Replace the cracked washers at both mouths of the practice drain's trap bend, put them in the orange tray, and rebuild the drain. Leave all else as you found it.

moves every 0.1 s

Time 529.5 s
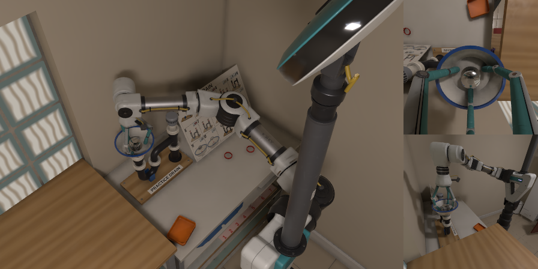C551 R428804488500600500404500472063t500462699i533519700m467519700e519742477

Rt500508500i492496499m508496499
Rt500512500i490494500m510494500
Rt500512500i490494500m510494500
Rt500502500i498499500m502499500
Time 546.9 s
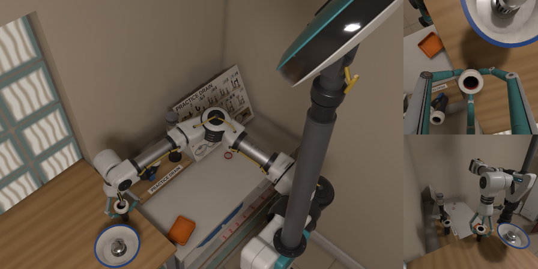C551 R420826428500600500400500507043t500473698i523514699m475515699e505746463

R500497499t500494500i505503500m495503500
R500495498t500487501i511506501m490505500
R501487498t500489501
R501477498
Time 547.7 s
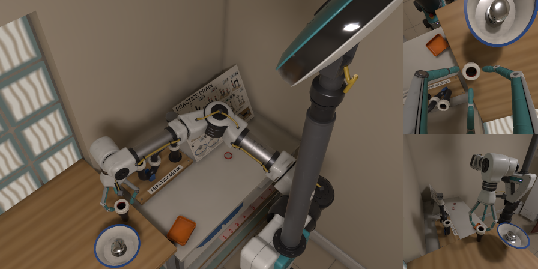C551 R420808429499600500400499507067t500460699i534520700m465520699e507737462

R517454535501502499500
R522468548500503499500
R526482557500503500500e531496531
R529492560500503500500e534500533
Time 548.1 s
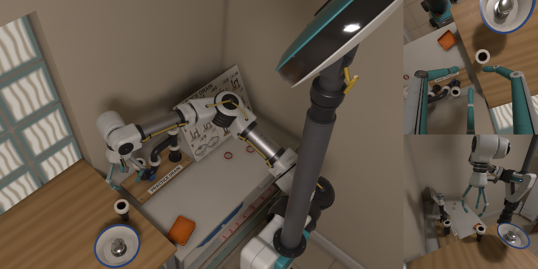C551 R427795444500600500400500510067t500460699i535520700m465520699e516732469

R530497561500503500500e533501531
R529498561500503500500e532502528
R528498561500504500500
R528498560
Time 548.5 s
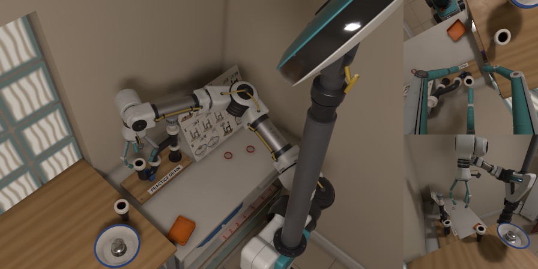C551 R437794466499600499401499514067t500460699i535520700m465520699e528732480

R529499560501503499500
R528499560501503499500e528507518
R528498561501504499500e525505515
R528497561501504500500e524505514
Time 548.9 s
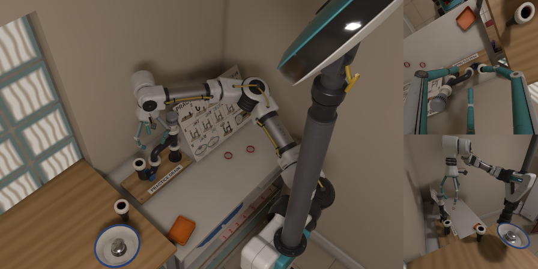C551 R447794488500600500402500518067t500460699i535520700m465520699e538734487

R529497560500503500500e522507513
R529498560500503500500e519506511
R528498558500503500500e514506509
R526498555501503500500e510505507
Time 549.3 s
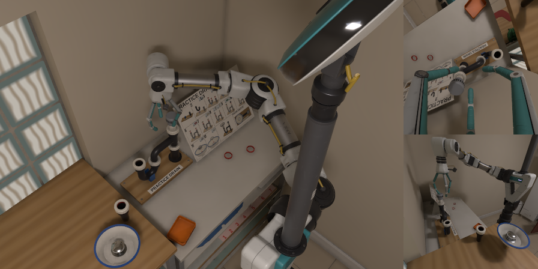C551 R457794510500600499402500521067t500460699i535520700m465520699e546736491

R521498543501503500500
R515498531
R508498516
hold
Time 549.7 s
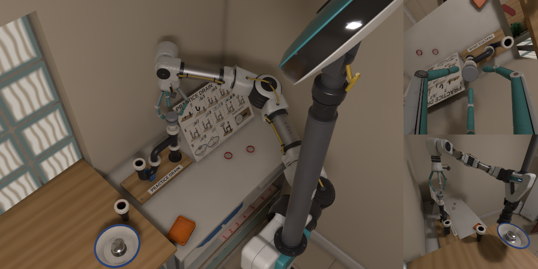C551 R463794523500600499403500524067t500460699i535520700m465520699e549737493

hold
hold
hold
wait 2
R500510498
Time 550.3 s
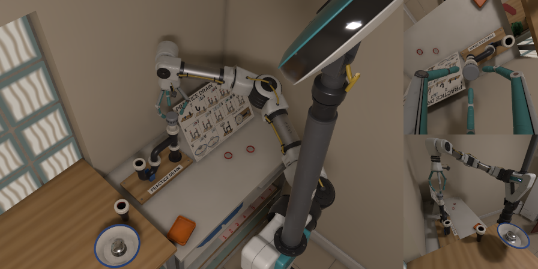C551 R463794524500600500403500524067t500460699i535520700m465520699e549737493

R499522499
R500536499
R500542499e503520507
R500546498e504519506
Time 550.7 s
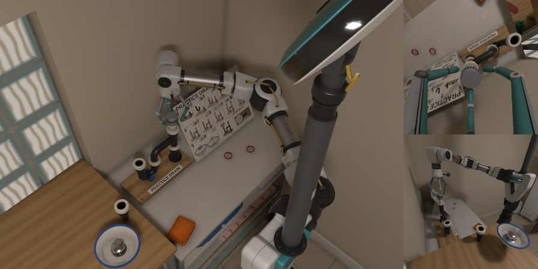C551 R463806524500600500403500524067t500460699i535520700m465520699e550742494

R500546498
R500546498
R501543499
R501535499
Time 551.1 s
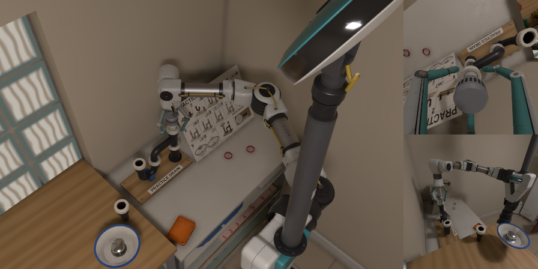C551 R463823524500600500403500524067t500460699i535520700m465520699e551749496

R500525498
R500514498
hold
hold
